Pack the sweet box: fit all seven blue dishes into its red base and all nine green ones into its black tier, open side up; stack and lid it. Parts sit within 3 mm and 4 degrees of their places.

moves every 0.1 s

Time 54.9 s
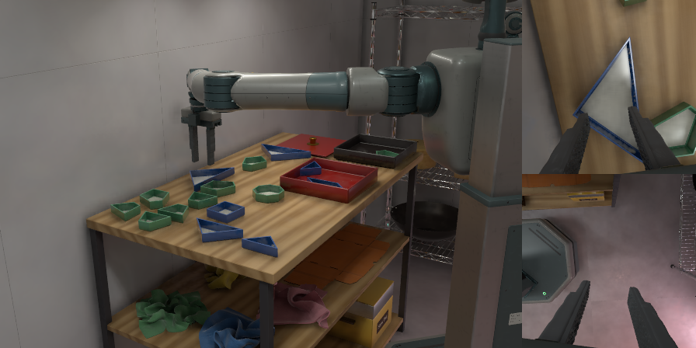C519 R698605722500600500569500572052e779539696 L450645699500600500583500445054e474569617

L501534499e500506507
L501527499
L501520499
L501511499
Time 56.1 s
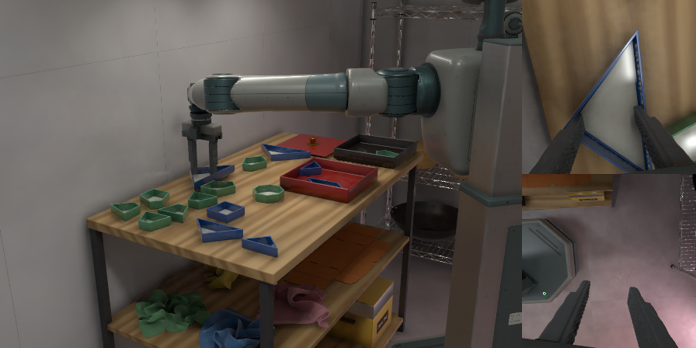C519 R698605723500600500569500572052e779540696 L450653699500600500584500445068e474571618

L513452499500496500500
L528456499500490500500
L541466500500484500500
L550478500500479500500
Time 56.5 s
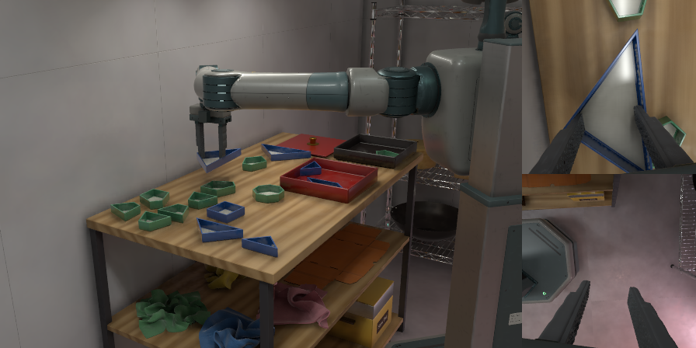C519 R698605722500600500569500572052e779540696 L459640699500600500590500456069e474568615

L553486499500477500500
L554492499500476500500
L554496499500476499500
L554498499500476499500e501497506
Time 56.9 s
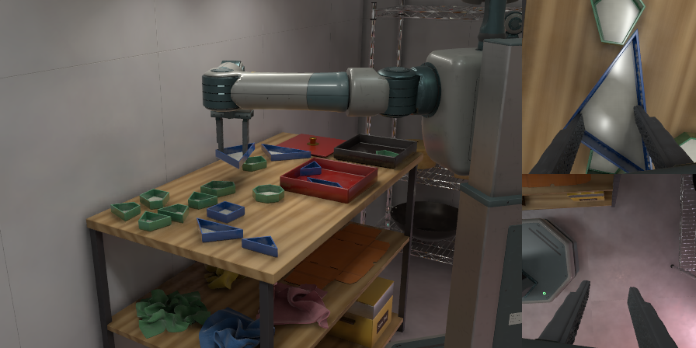C519 R698605722500600500569500572052e779540696 L474637698499600500598501478069e474568613

L554499500500476499500
L554499500500476499500
L554499499500476499500
L554499499500476499500
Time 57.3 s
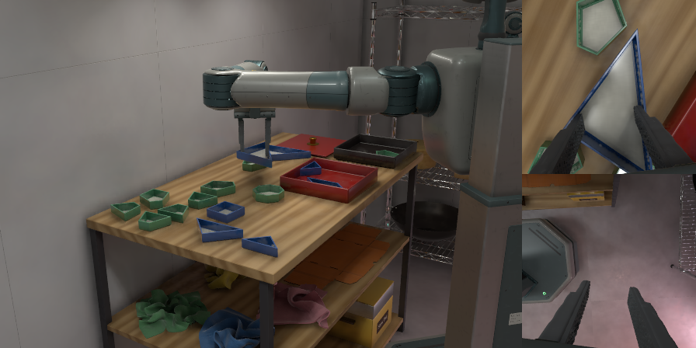C519 R698605722500600500569500572052e779539696 L494637699499600501600501510069e474567615

L554499499500476499500
L554499499500476499500
L554498500500477499500e503497523
L553498500500476499500e504496526
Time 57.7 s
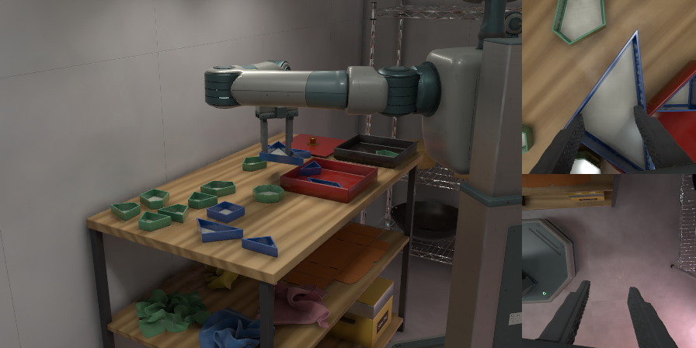C519 R698605722500600500569500572052e779539696 L512638698500600500593500536069e475567621

L553498500500476500500e505496530
L553499499500476500500e505497530
L553499499500476499500e508497534
L553499499500476499500
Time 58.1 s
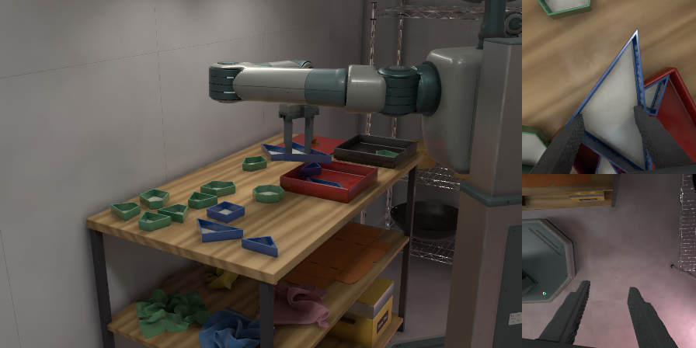C519 R698605722500600500569500572052e779539696 L529638698499600500579500561069e477566630

L553500499500476499500
L554501500500477499500
L553504500500478499500
L550507499500482499500
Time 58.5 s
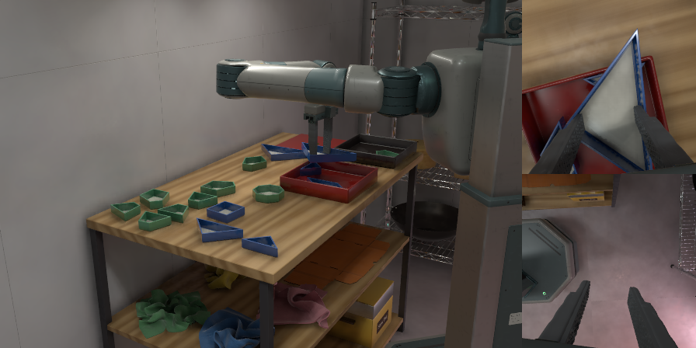C519 R698605723500600500569500572052e779540696 L547639698500600500561500579069e480565643

L545510499500487500500
L537511499
L528511499e513504527
L517508499500499499500
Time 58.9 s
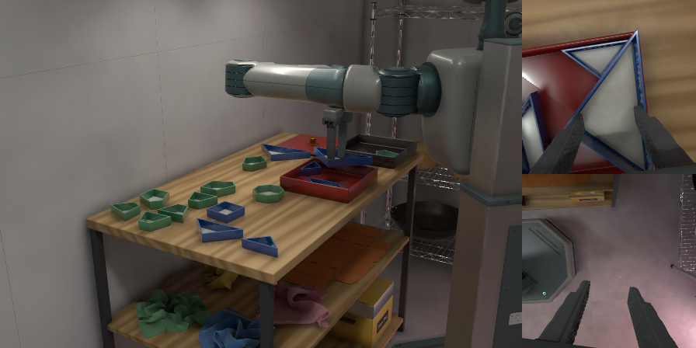C519 R698605723500600500569500572052e779540696 L559643698499600500554500584069e486567655

hold
hold
hold
hold
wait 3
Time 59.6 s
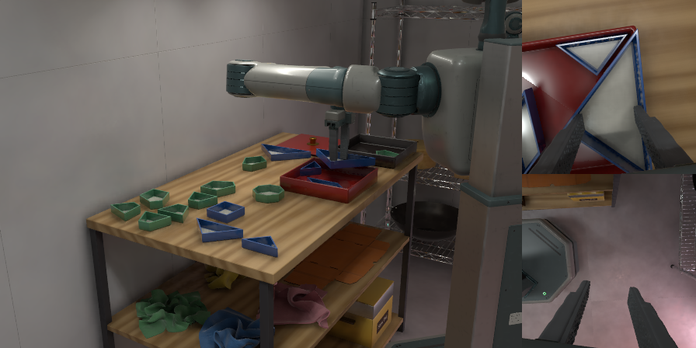C519 R698605723500600500569500572052e779540696 L560643698500600500554500584069e486568657

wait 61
L500500498
L499503497
L499509497
L499515498
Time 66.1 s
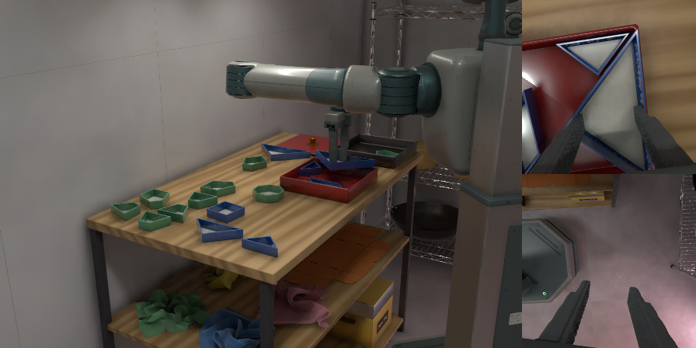C519 R698605722500600500569500572052e779540696 L560645698500600500554500584069e486568656

L500519499
L500520499
L500518499
L500514499
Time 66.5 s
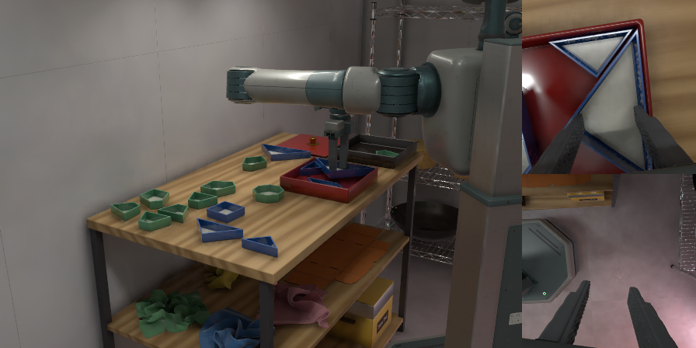C519 R698605723500600500569500572052e779540696 L560652698500600500554500584069e486572657

L500509499
L500504499
L500502499
L500501499500500500490
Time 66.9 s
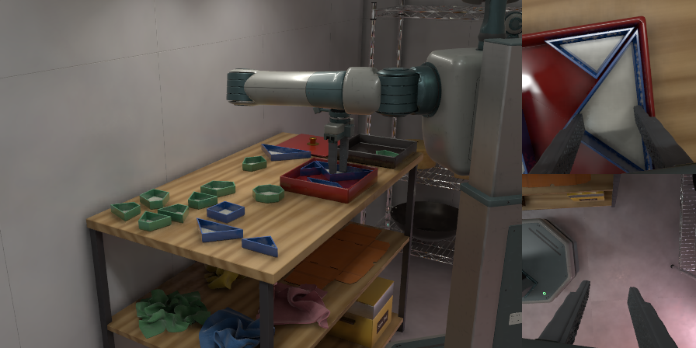C519 R698605722500600500569500572052e779540696 L560654698500600500554500584069e487574657

L500500499500500500490
L500499499500499500490
L500497499500500500495
L500493499500500500500
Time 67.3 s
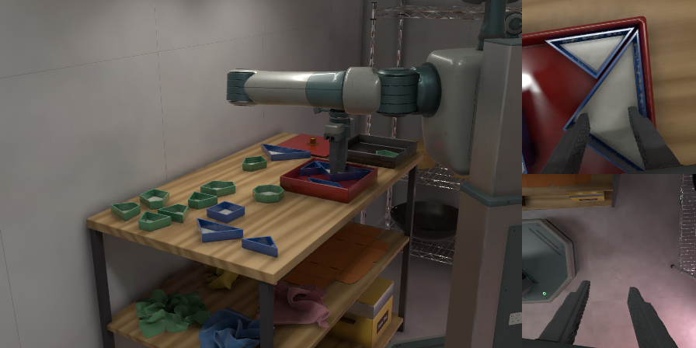C519 R698605723500600500569500572052e779540696 L560654698500600500553500585054e487574657

L500483499
L499473498e499483499
L492463494
L483460489
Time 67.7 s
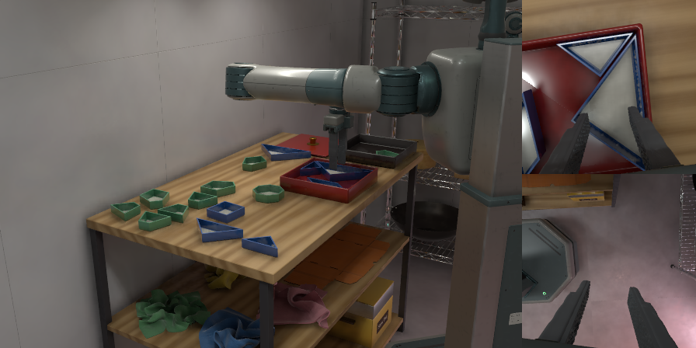C519 R698605723500600500569500572052e779539696 L558645697500600500553500585054e486570655

L468467479
L454478471500499500467
L445490465
L442496463
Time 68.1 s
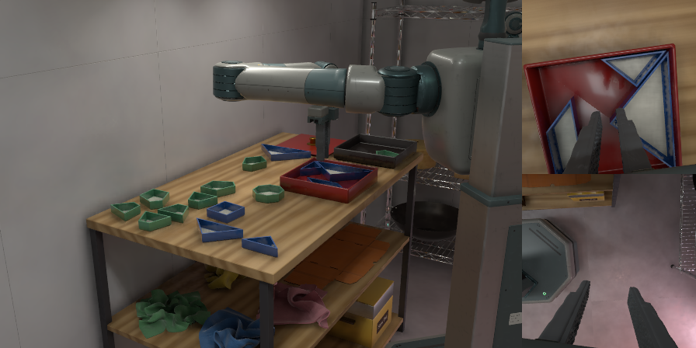C519 R698605722500600500569500572052e779539696 L543638688500600500553499585021e479566638

L442500462
L442501462
L441501463500499501500
L441501463
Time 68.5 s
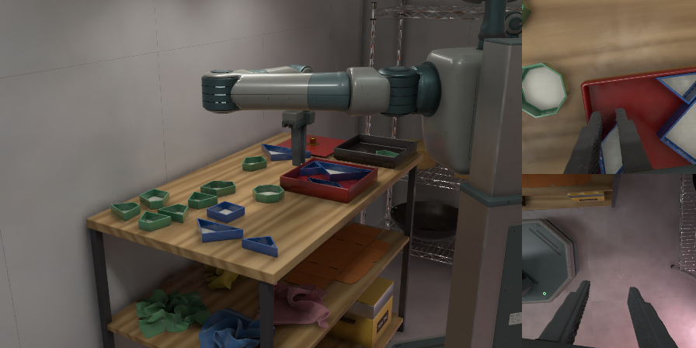C519 R698605722500600500569500572052e779539696 L524638676501600501552499585021e474568610

L441501462
L441501462499499501500
L441501462
Re499500501 L442501462e513505442
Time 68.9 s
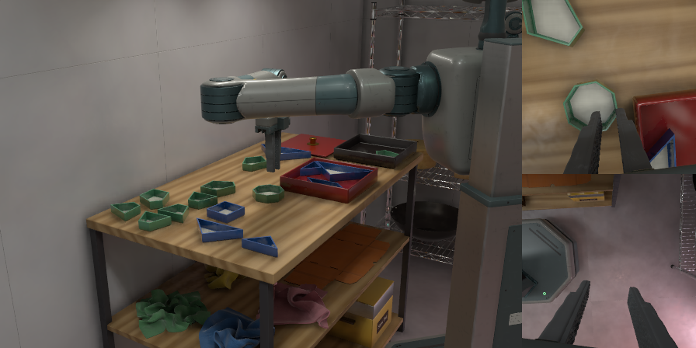C519 R698605722500600500569500572052e779539696 L504639664500600500552500586021e475569587

L442501462500499501500
L442501463
L442501463500499500500
L441501463e515504462
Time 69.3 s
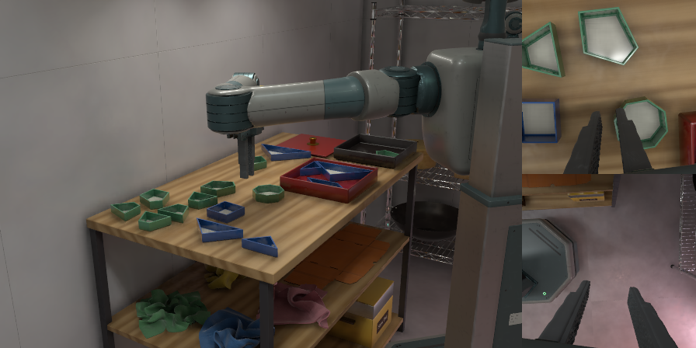C519 R698605722500600500569500572052e779539696 L484640652501600500551499586021e480570569

L441501462500499501500e514504468
L441501462500499501500e513505472
L442501462
L442501463500499501500
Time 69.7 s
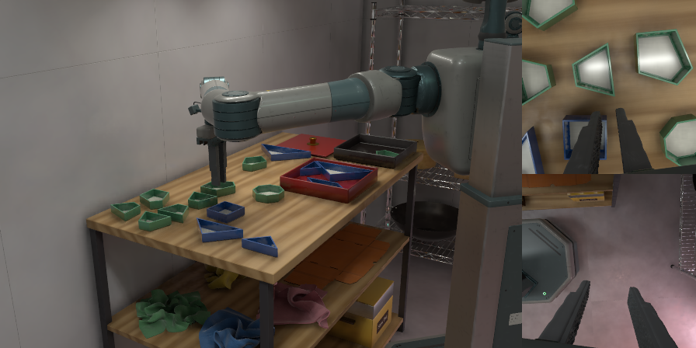C519 R698605722500600500569500572052e779539696 L464641640501600500550499587021e485572559

L444501464
L446501466e505501491
L452500469e503503495
L459500473
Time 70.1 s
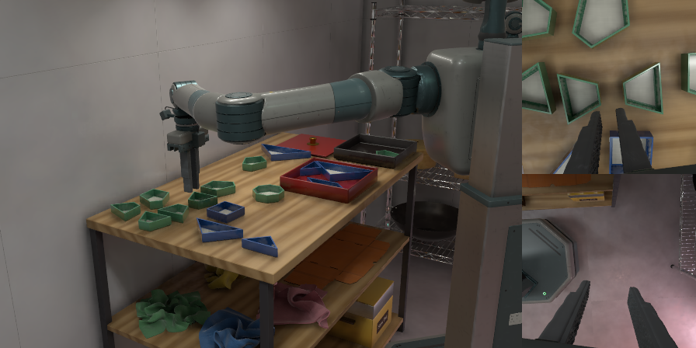C519 R698605722500600500569500572052e779539696 L447641629501600500550499587021e487572555

L467500479
L475500484
L485499490
L493498495
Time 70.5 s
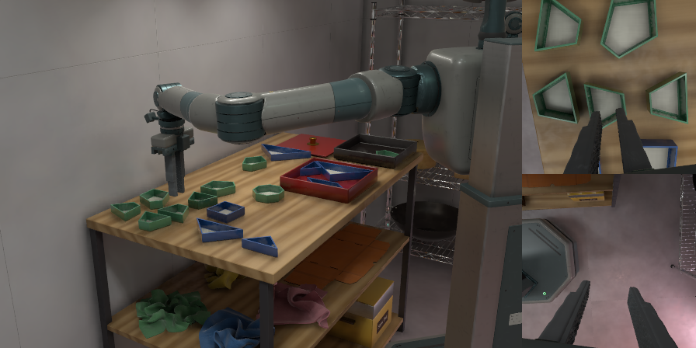C519 R698605722500600500569500572052e779539696 L438642625501600500550499587021e487572555

L498498498
hold
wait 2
L501512500500499500500
L501525500
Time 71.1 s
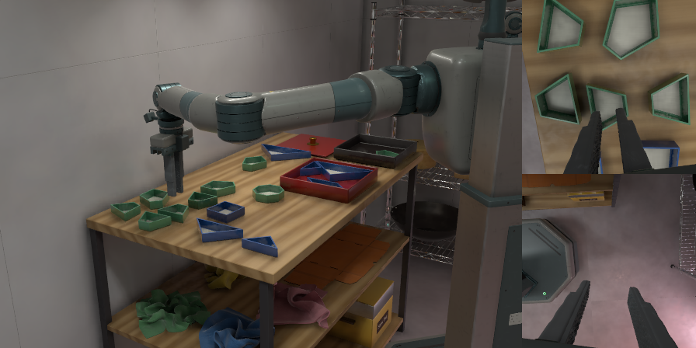C519 R698605722500600500569500572052e779539696 L438642624500600500549500587021e487572555

L501534499e498504504
L501534499
L501527499500500501500
L501519499
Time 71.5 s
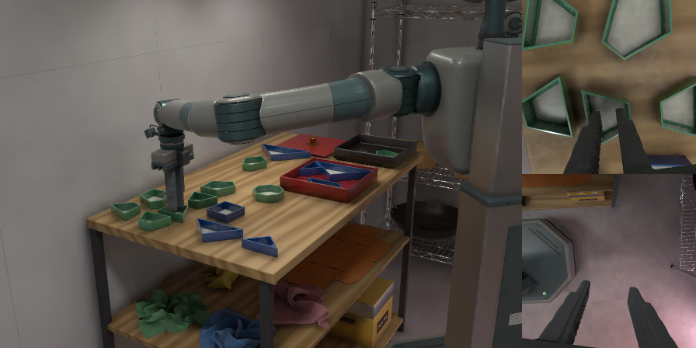C519 R698605722500600500569500572052e779539696 L438653625500600500549500587021e486572556

L501512499
L501507499500500500522
L501504499
hold
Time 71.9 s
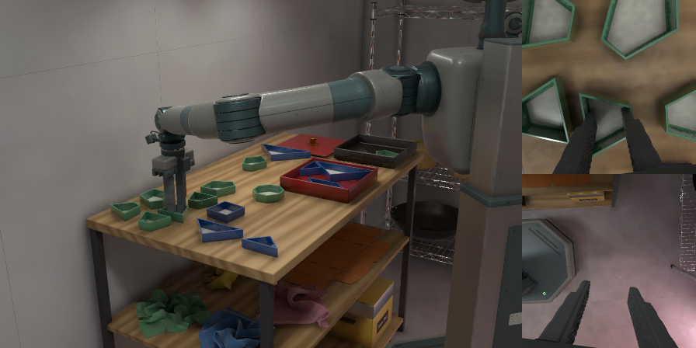C519 R698605722500600500569500572052e779539696 L438657624500600500549500587035e486572556

L501500499
L501497499
L501487499
L502475500
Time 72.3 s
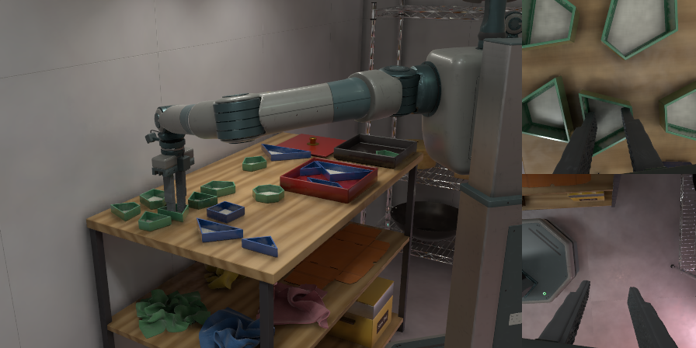C519 R698605722500600500569500572052e779539696 L438655624500600500549500587035e486572556

L505461503e503500495
L512453508
L526456520
L542465533
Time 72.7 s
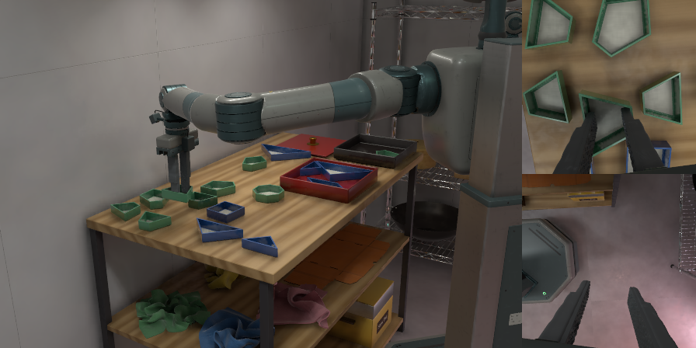C519 R698605722500600500569500572052e779539696 L443641628500600500549500587035e487572555

L554478542e493499513
L560488547500501500500e490501520
L562494548
L563497549
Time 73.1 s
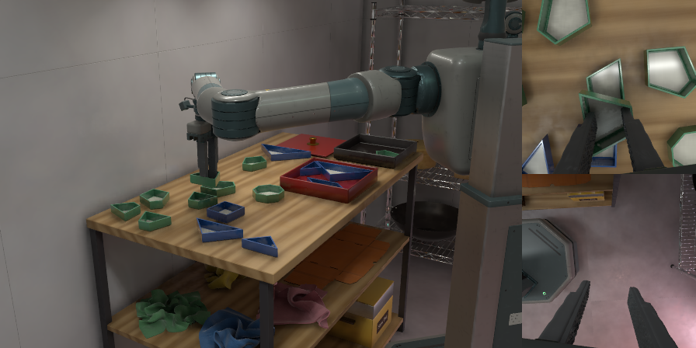C519 R698605722500600500569500572052e779539696 L462637644499600500549501587035e484571560

L564499548
L565499549
L565499549
L564499549500501499500
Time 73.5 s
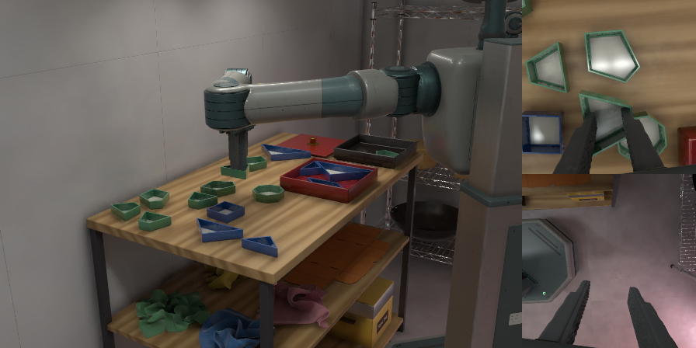C519 R698605722500600500569500572052e779539696 L483637660499600499549501587035e479569573

L564500549
L564500549
L564499549501501499500
Re500500500 L563499549e493495574
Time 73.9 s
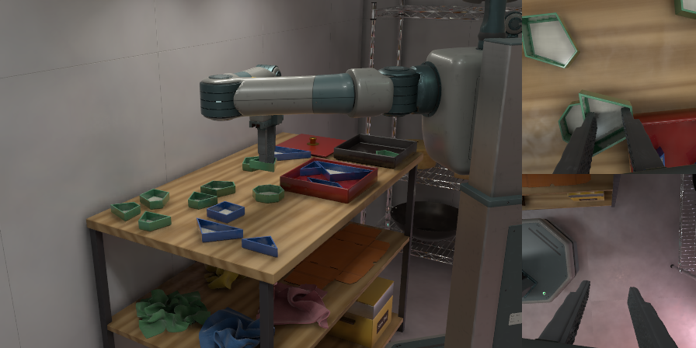C519 R698605722500600500569500572052e779539696 L501638674499600499550501586035e474568594

L563499548
L563498548
L563498548500501500500
L563499549
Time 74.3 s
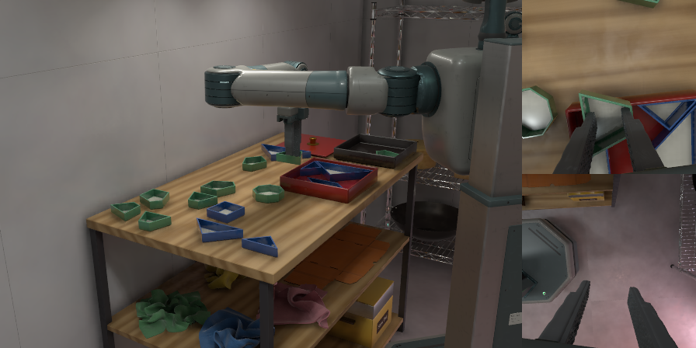C519 R698605722500600500569500572052e779539696 L525637692499600499551501586035e475567621

L563500549e518495583
L563499549501501499500e526495583
L563499548e531495580
L563499548
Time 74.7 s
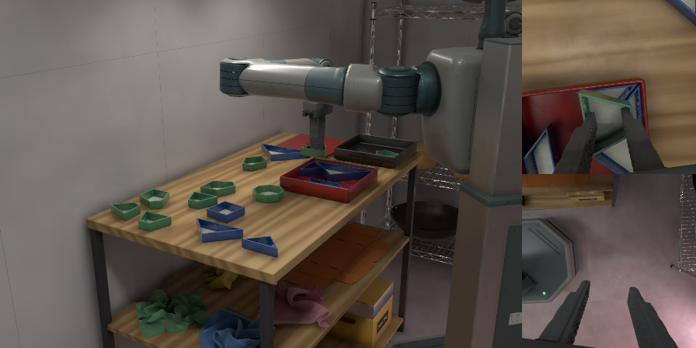C519 R698605723500600500569500572052e779539696 L546638709499600499552501586035e482565648

L563499548
L563499548501501500500
L562499548
L562500548e550500562
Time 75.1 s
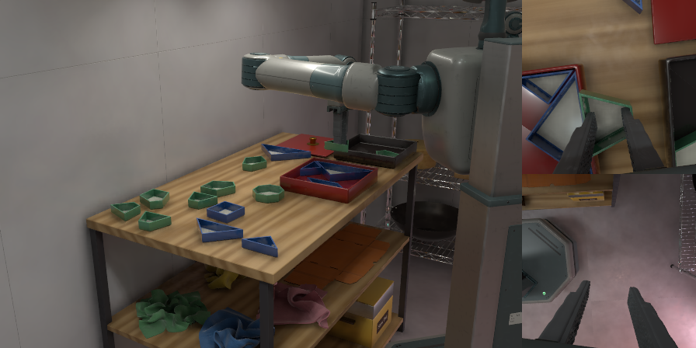C519 R698605723500600500569500572052e779539696 L567638725499600499552501585035e497565672

Re499503502 L558502545e551500555
L554504542e549502548
L546507536501501499500e544504539
L539509531e539508532
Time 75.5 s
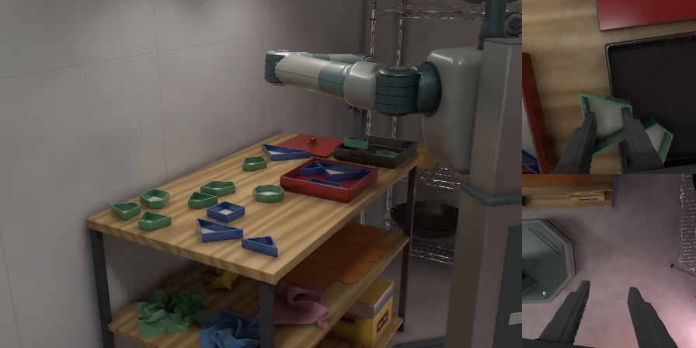C519 R698605723500600500569500572052e779540696 L585640739499600499553501585035e514565689

L530511524e530509523
L522512517
L513508510
hold
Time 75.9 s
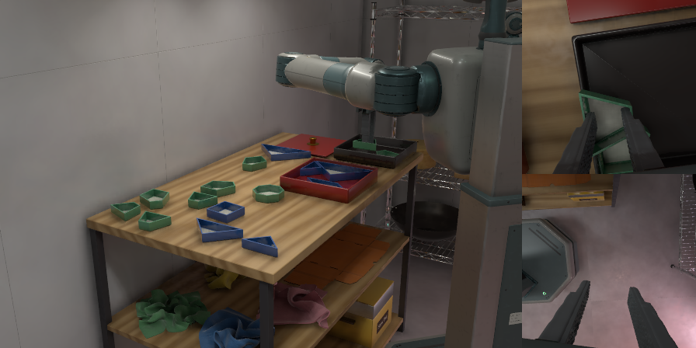C519 R698605723500600500569500572052e779540696 L592643744500600499553501585035e522568696

hold
hold
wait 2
L499500499
L498500498
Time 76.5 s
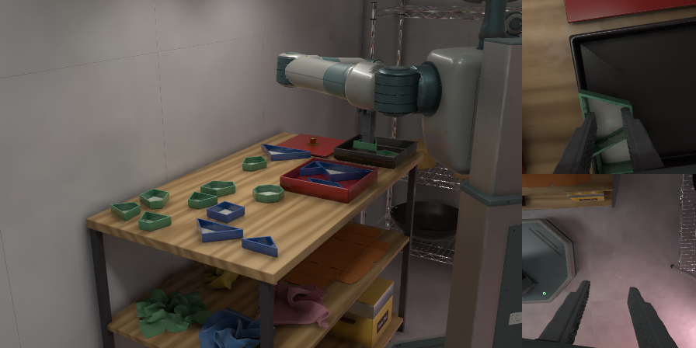C519 R698605723500600500569500572052e779540696 L592643745500600500553500585035e523568696

hold
L498499498
hold
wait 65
L499507499500499500500
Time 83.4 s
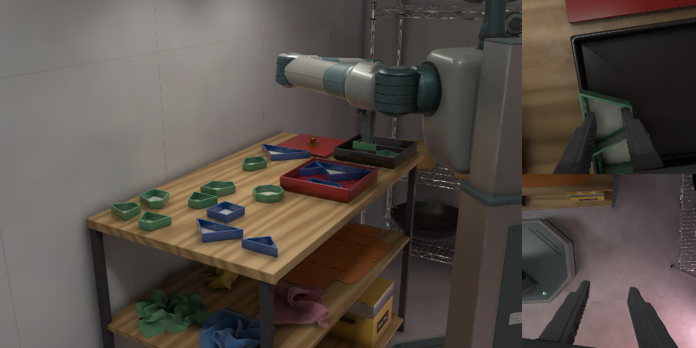C519 R698605723500600500569500572052e779540696 L592644744500600500553500585035e522568696

L500515499
L500522499
L500523499
L499519499
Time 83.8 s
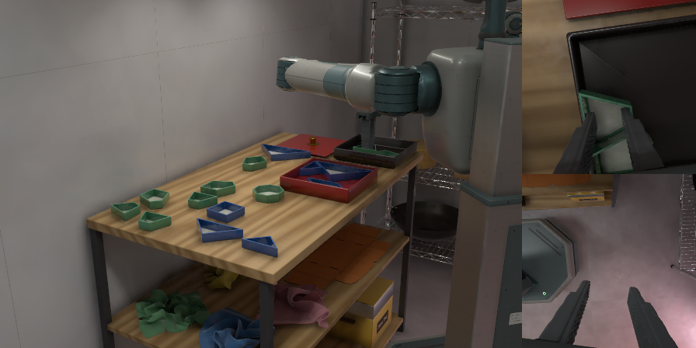C519 R698605723500600500569500572052e779540696 L592649744500600500553500585035e523572696

L499514499500500500500
L499508499
L500505499
hold
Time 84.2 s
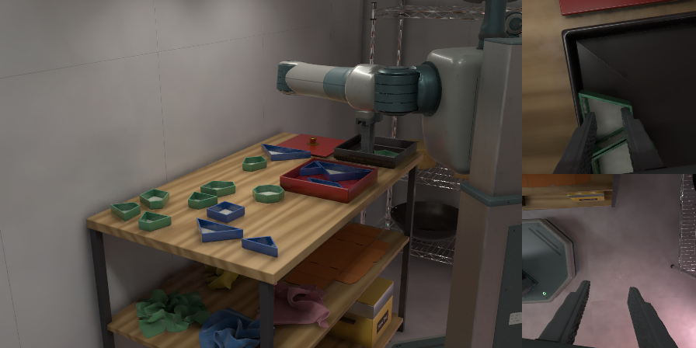C519 R698605723500600500569500572052e779540696 L592654744500600500553501585035e523574696

L500502499500500500490
L499500499500500500490
L499499499500500500496
L499496499
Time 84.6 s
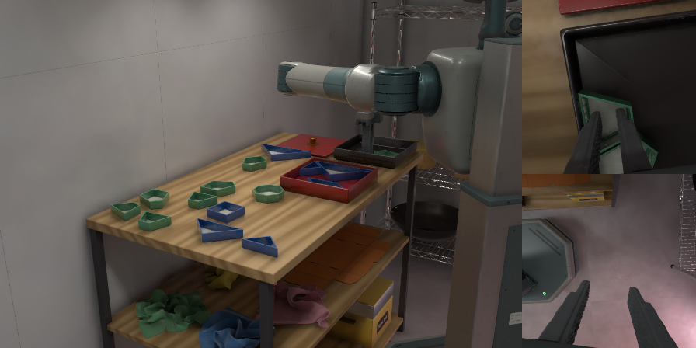C519 R698605723500600500569500572052e779540696 L592654745500600499553501585021e523575696

L500493499
L500483498
L498471497
L490461491
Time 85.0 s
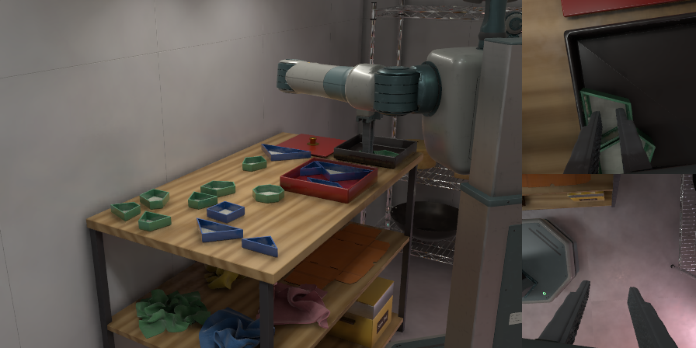C519 R698605723500600500569500572052e779540696 L592650744500600499553501585021e523572696

L479458483
L461467467
L445479455e447486455
L434491445499499500500
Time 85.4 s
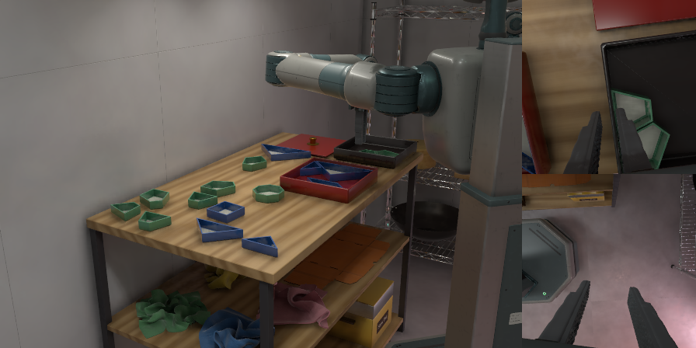C519 R698605723500600500569500572052e779540696 L581639736500600500553500585021e511566688

L429497441
L428500439499499500500
L428501439
L428501439499499500500e450502415
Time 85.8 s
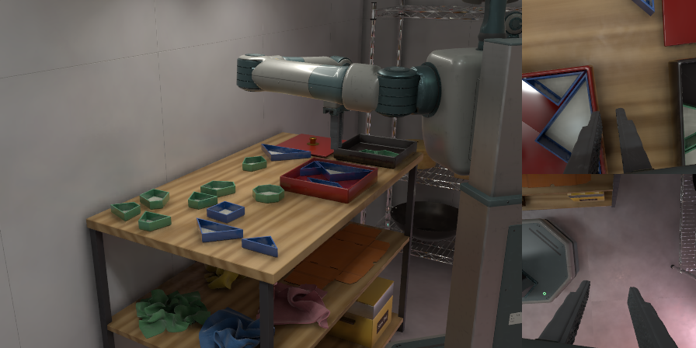C519 R698605722500600500569500572052e779540696 L558638717500600500552500586021e491566664

L428501439e457501412
L428501439499499500500e463502407
L428501438e472503406
L428502438499499501500e478505403
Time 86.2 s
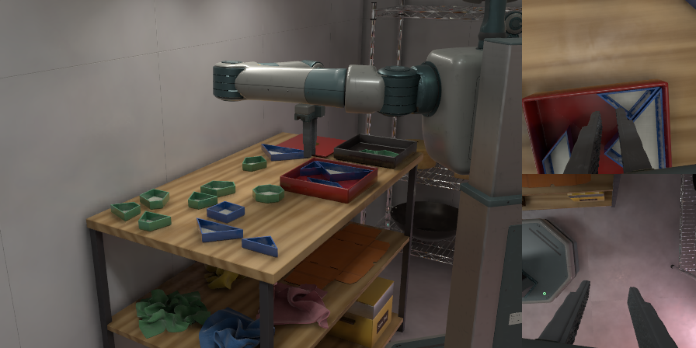C519 R698605722500600500569500572052e779540696 L533639698501600500551500586021e477566634

L428502439e487505403
L428501440500499501500
L429501440
L429501439500499500500
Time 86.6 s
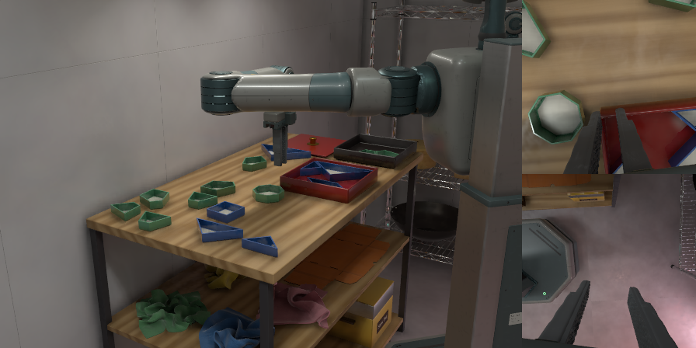C519 R698605722500600500569500572052e779540696 L509639678500600500550500587021e474568601

L429501439
L429501439499498501500
L429500440
L429500440e521505442
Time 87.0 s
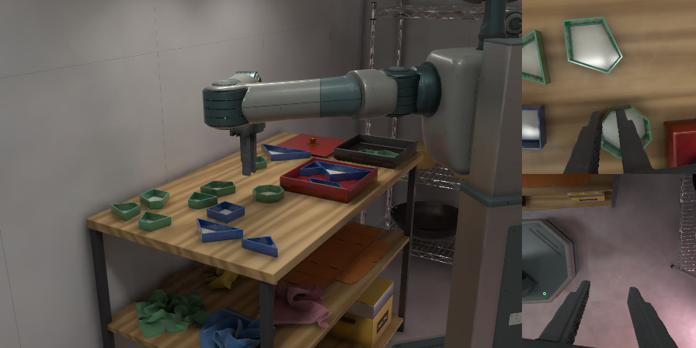C519 R698605722500600500569500572052e779540696 L485640659501600500549500587021e479569574

L428500440e520506450
L428501439500499501500e519505458
L429501440e517505466
L430501440500499501500
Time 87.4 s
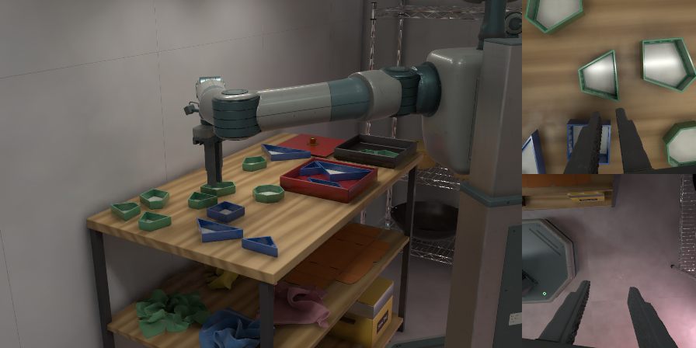C519 R698605722500600500569500572052e779540696 L464640642501600500548500588021e485571558

L431501442500499501500
L435500445e506500489
L440500450e504501493
L448500456e501501498
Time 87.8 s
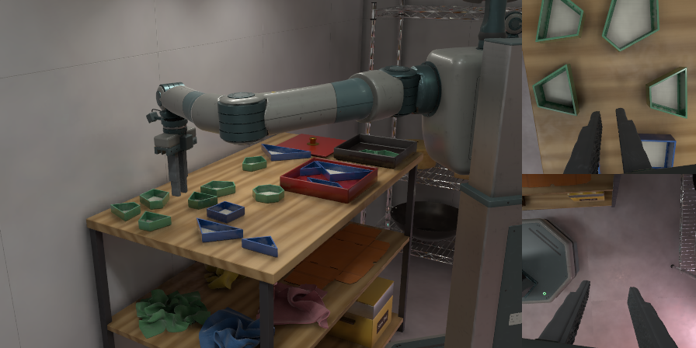C519 R698605722500600500569500572052e779540696 L439641621501600501547499588021e488571552

L455500463e499500502
L464499471e497500505
L471499478
L482499486
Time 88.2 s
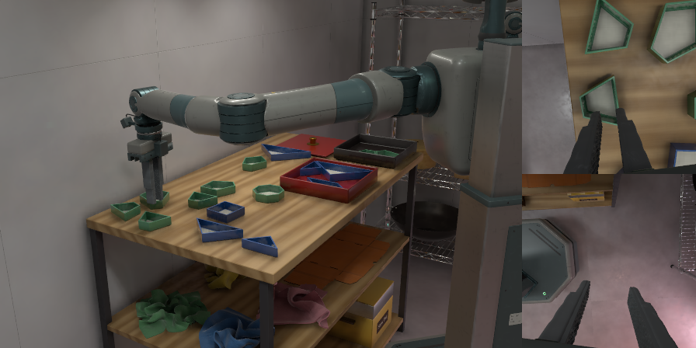C519 R698605722500600500569500572052e779540697 L425641610501600501547499588021e488572553

hold
hold
hold
hold
hold
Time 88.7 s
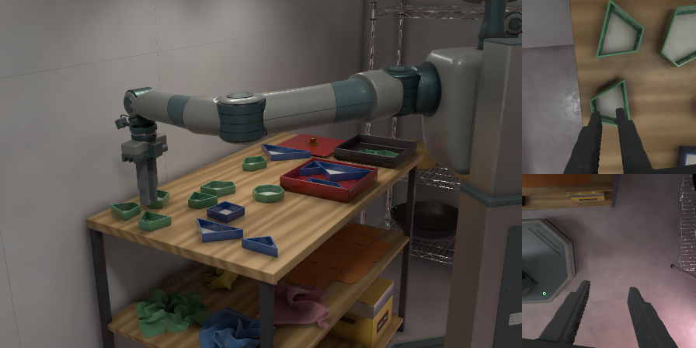C519 R698605722500600500569500572052e779540697 L423641608500600500547500588021e488571553

hold
L502498501
hold
hold
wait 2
